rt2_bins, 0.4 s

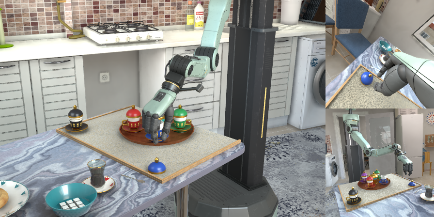R 705 427 115, 3 0 -100, 97 24 3, 8, tips 19 37 148, 21 76 150, 8 52 89, -13 48 80. Base. Camera 1379 1518 671, -50 -80 -33, -85 53 0

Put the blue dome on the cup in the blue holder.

0 148 146 116 128 128 128 235 128 128 128 128 128 128 128 128 128 128 128 128 128 128 128
